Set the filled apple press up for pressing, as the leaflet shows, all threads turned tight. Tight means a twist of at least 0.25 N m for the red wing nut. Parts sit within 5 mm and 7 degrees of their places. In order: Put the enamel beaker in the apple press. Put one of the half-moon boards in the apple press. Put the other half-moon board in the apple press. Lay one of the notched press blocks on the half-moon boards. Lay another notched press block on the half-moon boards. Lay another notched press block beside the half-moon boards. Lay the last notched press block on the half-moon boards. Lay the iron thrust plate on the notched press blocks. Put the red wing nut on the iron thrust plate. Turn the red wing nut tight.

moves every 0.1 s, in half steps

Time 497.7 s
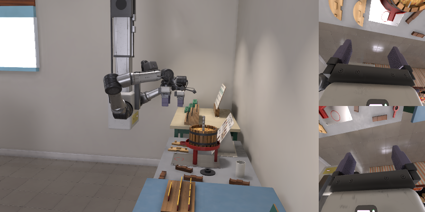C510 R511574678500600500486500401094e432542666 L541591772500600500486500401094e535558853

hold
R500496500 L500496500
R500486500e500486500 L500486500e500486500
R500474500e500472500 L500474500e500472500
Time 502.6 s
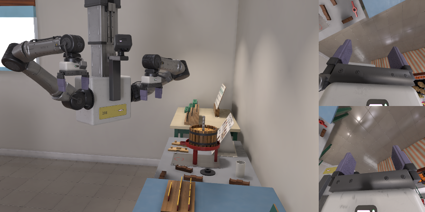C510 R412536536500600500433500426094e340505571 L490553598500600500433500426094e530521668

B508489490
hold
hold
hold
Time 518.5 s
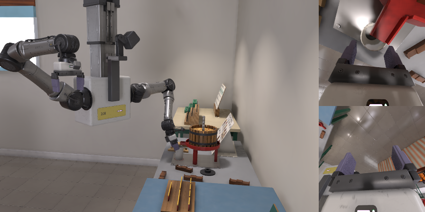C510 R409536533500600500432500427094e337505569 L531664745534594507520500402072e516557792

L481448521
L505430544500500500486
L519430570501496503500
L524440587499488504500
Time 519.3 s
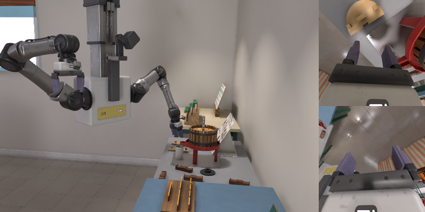C510 R409536533500600500432500427094e337505569 L538651779515598512566500425058e498534798

L520560582484422518500e542534491
L516568567482426512500e535552497
L511566550485436509500e530554498
L506556530487450506500
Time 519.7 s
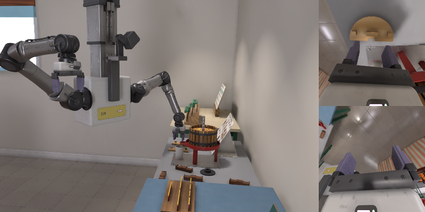C510 R409536533500600500432500427094e337505569 L542665793501600504595500468058e506544796

L505538515491468503500
L501518506
hold
L498500499500500500500
hold
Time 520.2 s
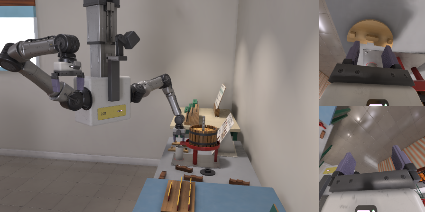C510 R409536533500600500432500427094e337505569 L542669794500600500597500477058e508548796

hold
L501518506
L504538512
L503554509
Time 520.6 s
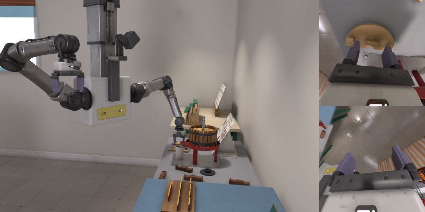C510 R409536533500600500432500427094e337505569 L543674796500600500597500477058e510552795

L503558507
L502542504
L501524503500500500469e520518487
L499512502e514506490
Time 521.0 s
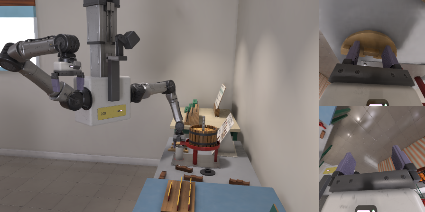C510 R409536533500600500432500427094e337505569 L543683796500600500597500477058e516559792

L499506502e509502494
Le506500494
hold
hold
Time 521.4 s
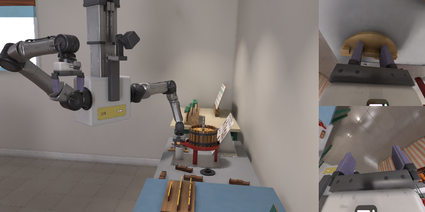C510 R409536533500600500432500427094e337505569 L543683796500600500597500477039e518559791

hold
hold
hold
hold
L501476498
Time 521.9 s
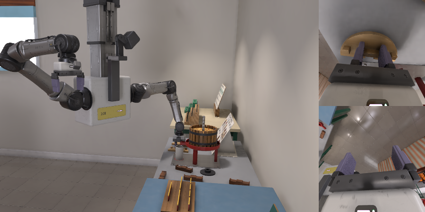C510 R409536533500600500432500427094e337505569 L543683796500600500597500477037e518559791

L505448496498498499500
L514416493498494499500
L527392484500490500500
L534380481500488500500
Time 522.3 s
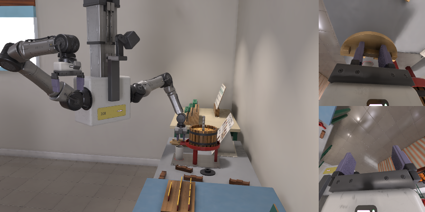C510 R409536533500600500432500427094e337505569 L547663794500600500598500482037e510546795

L535378480500488500500e442432515
L530378479499488502500e446438510
L529378481497488501500
L531378482498488499500
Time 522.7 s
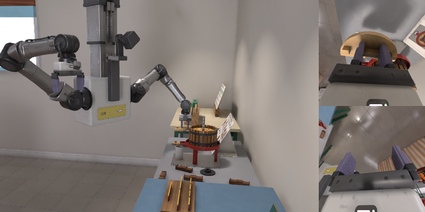C510 R409536533500600500432500427094e337505569 L554635790500600500600500491037e499531796

L531378482500488500500
L530378479499488502500
L531378482499488502500
L530382484500488500500
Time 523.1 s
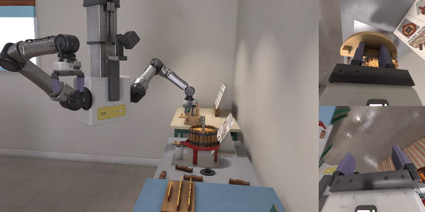C510 R409536533500600500432500427094e337505569 L560608786500600500600500501037e492521794

L527390484498490499500
L520414487498492499500
L515440491500494500500
L508470495
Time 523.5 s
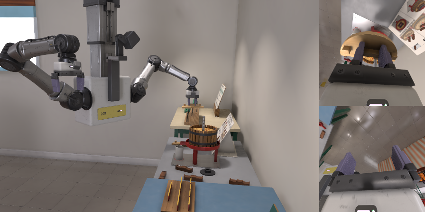C510 R409536533500600500432500427094e337505569 L564591783500600500600500506037e489514792

hold
hold
hold
B500500499
B500500489
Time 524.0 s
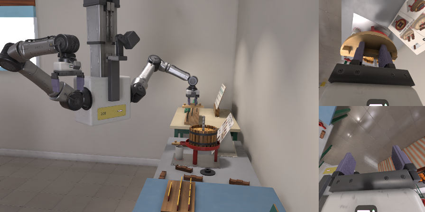C510 R409536533500600500432500427094e337505569 L564591783500600500600500506037e489514792

B500500471
B500500455
B500500447
B500500449
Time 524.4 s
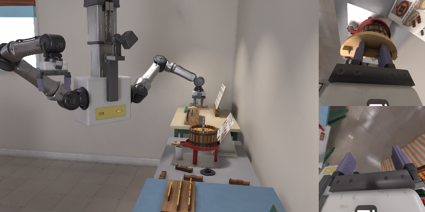C510 R392536535500600500423500436094e325505579 L576591765500600500600500494037e502514782

B500500459
B500500477
hold
hold
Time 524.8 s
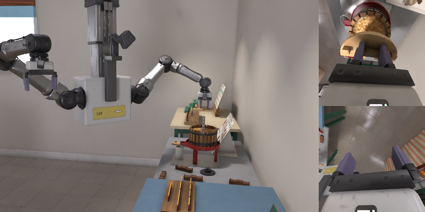C510 R380536537500600500418500442094e317505587 L582591751500600500599500486037e510514775

hold
hold
hold
L501528498493500502500
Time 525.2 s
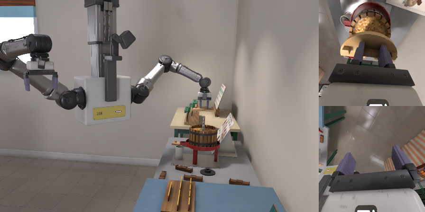C510 R381536537500600500419500442094e317505587 L582592752500600499599500486037e510514775

L503558499488500502500
L501580498484500502500
L500586500484500502500
L500582500488500502500
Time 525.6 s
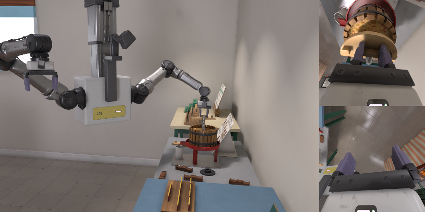C510 R381536537500600500419500442094e317505587 L582610751498599488599500486037e514523778

L500568500494500500500
L500550500
L499532502
L501522503
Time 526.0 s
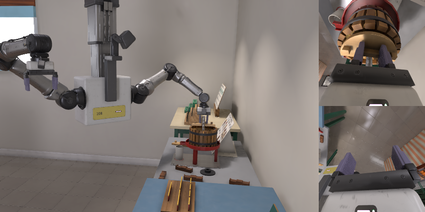C510 R381536537500600500419500442094e317505587 L582620752498599486599500486037e518529778

L502518505
L501518503504500500500
L500518500509500499500
L499516497516500498500
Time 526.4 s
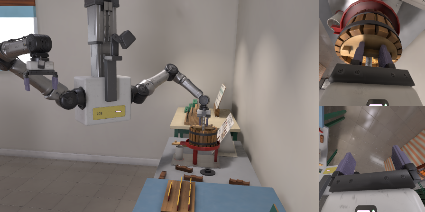C510 R381536537500600500419500442094e317505587 L582624752499600491599500486037e520530777

L500514496518500498500
L500510496513500499500
L499508497507500498500
hold
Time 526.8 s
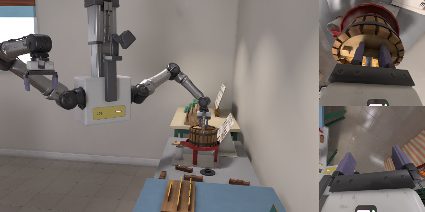C510 R381536537500600500419500442094e317505587 L582626751500600500599500486037e523528774

L500502500
hold
hold
L500502500500500500513
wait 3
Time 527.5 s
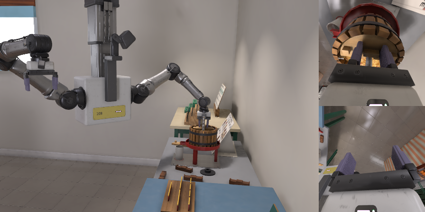C510 R381536537500600500419500442094e317505587 L582626751500600500599500486049e523528774

hold
hold
L500488500500500500508
L500466500
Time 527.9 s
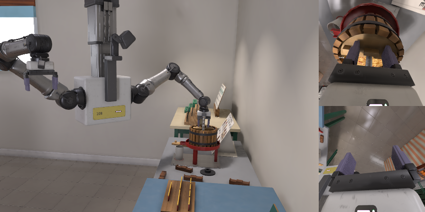C510 R381536537500600500419500442094e317505587 L582624751500600500599500486058e523528774

L497452507
L493452519500502500500
L483468543500506500500
L473490573500508500500
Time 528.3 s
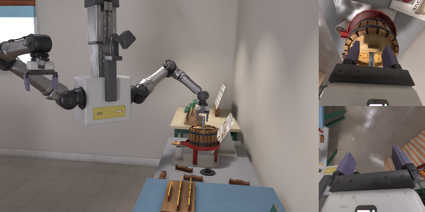C510 R381536537500600500419500442094e317505587 L580616758500600500599500483058e517523776

L464512596500508500500
L459530609500508500500
L458542612500510500500
L457550608500510500500
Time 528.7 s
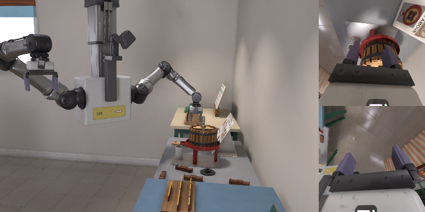C510 R381536537500600500419500442094e317505587 L571623782500600500597500476058e507525783

L459558604500510500500
L462562601500510500500
L463568599502510501500
L464574596503510499500
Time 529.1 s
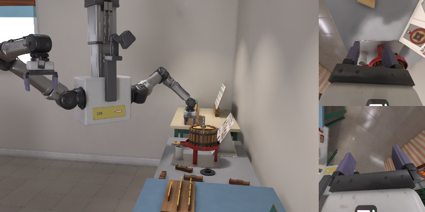C510 R381536537500600500419500442094e317505587 L562638804500600500595500469058e502536789

L466580592503510499500
L467586588502510501500
L470590581500510500500
L472592575500510500500
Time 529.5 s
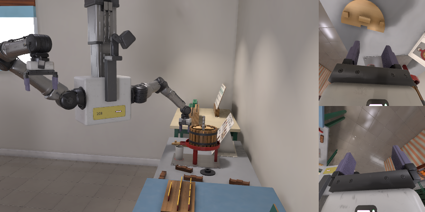C510 R381536537500600500419500442094e317505587 L555657823500600499592500462058e500556793

L478582562503510499500e488600502
L485562543503506499500e486586499
L492538525502502501500e495556496
L498514510e499522497
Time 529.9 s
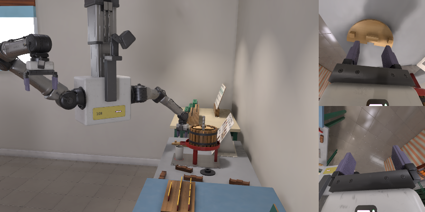C510 R381536537500600500419500442094e317505587 L552669831500600500591500458058e498574793

hold
hold
hold
L504518506
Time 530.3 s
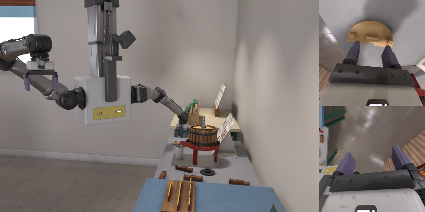C510 R381536537500600500419500442094e317505587 L552669831500600500591500458058e497575793

L506538511e503560486
L505554509e504578478
L500558504e508580473
L501544503e510560476
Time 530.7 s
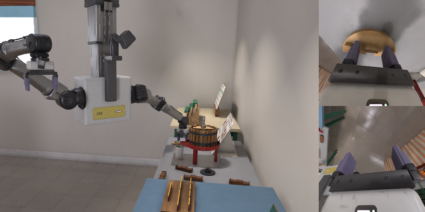C510 R381536537500600500419500442094e317505587 L553681833500600500591500458058e499590789

L502526501500500500470e507534483
L501510503e503516493
L501504503e500510496
L500502500
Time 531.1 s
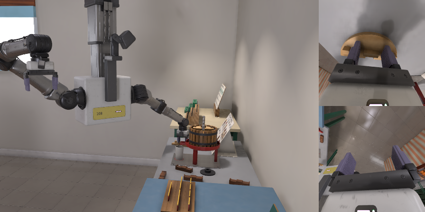C510 R381536537500600500419500442094e317505587 L553683833500600500591500458051e500595786

hold
hold
hold
hold
hold
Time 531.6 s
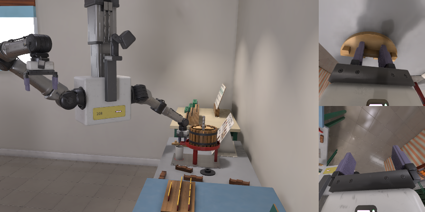C510 R381536537500600500419500442094e317505587 L553683833500600500591500458037e500595786

L501478496500502500500
L503454488500506500500e464464526
L507430471500518500500
L512412447499532497500
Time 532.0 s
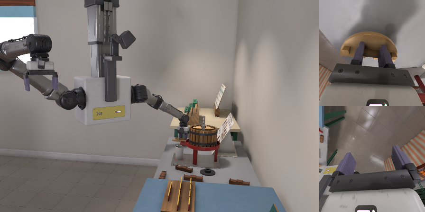C510 R381536537500600500419500442094e317505587 L554671828500600501586500449037e494588792

L518402432498548499500e467402530
L521400426498560499500e483404521
L520400422498568499500e486414514
L518400421499574502500e482428508
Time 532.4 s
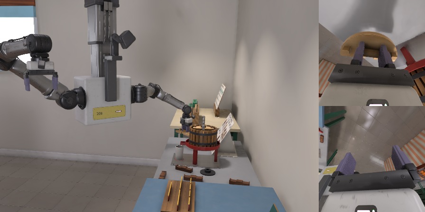C510 R381536537500600500419500442094e317505587 L558652814501600500560500420037e487567797

Re501502498 L518400421499578502500e488438504
L520400422498578499500
L520402422498576499500
L521404420499578502500
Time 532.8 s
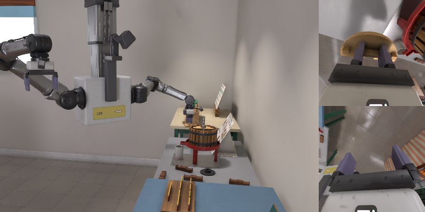C510 R381536537500600500419500442094e317505587 L562628795501600500499500400037e485553797

L522404418499578502500
L522406416498578499500
L521410414498578499500e516478493
L523414410500576500500
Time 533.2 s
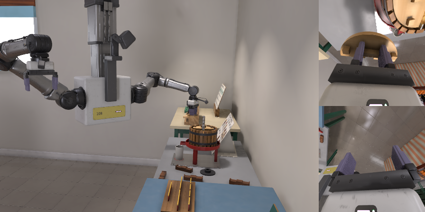C510 R381536537500600500419500442094e317505587 L566607776501600500443500418037e488545795

L526422403500576500500
L528432397499576502500
L529452389499576502500
L529474383500576500500e571514479
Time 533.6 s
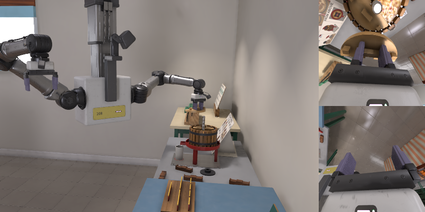C510 R381536537500600500419500442094e317505587 L573594753500600500407500463037e498542792

L530492381500574500500
L528502386498570499500
L522506412498554499500
L515504441500536500500
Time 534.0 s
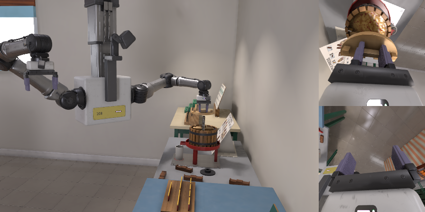C510 R381536537500600500419500442094e317505587 L578595731500600500400500509037e515546785

L507500471500518500500
hold
hold
hold
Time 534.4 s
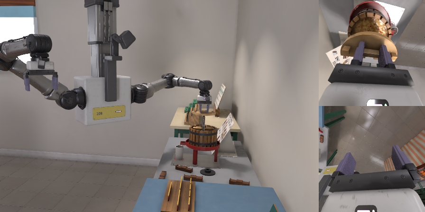C510 R381536537500600500419500442094e317505587 L578594729500600500401500514037e518546784

L503516499506500500500
L503538497513500499500
L501564496516500498500
L500580500516498498500
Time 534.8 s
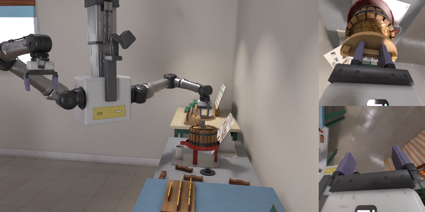C510 R381536537500600500419500442094e317505587 L579605728501600509401500514037e521546782

L500580500512500498500e523510485
L500570500507500498500e516514491
L500550500
L499530502
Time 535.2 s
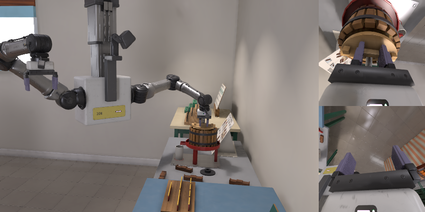C510 R381536537500600500419500442094e317505587 L579618728502599514401500514037e525548779

L501520498
L500520494
L500520496496500500500
L500516500491500501500
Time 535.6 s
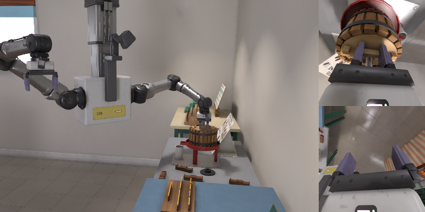C510 R381536537500600500419500442094e317505587 L579623727502599511401500514037e526549778

L500514504484500502500
L502514505482500502500
L500512504487500501500
L499508502493500502500
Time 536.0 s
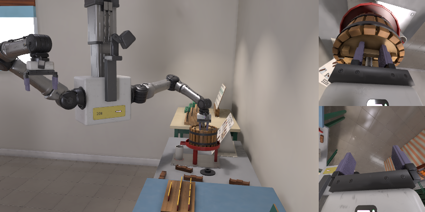C510 R381536537500600500419500442094e317505587 L579626728500600501401500514037e524549780

hold
hold
L499504502500500500513
hold
hold
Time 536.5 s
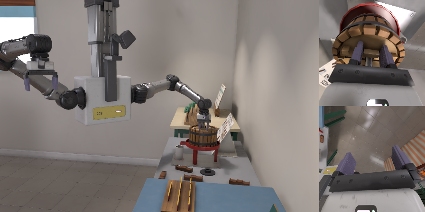C510 R381536537500600500419500442094e317505587 L579626729500600500401500514047e524549780

hold
L500496500
L500476500
L501454498
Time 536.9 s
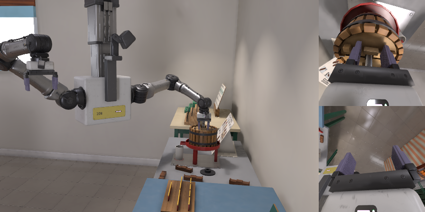C510 R381536537500600500419500442094e317505587 L579623729500600500401500514050e523549780

L508452486
L515462467
L531482437
L544504410e571536446
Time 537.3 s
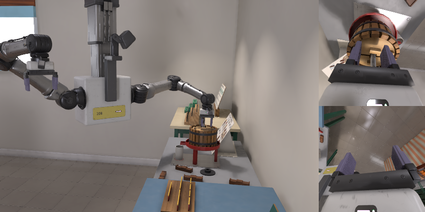C510 R381536538500600500419500442094e317505587 L584617719500600500401500514050e527549778

L551524393
L553536388500504500500
L552548390500524500500
L554554392498548499500
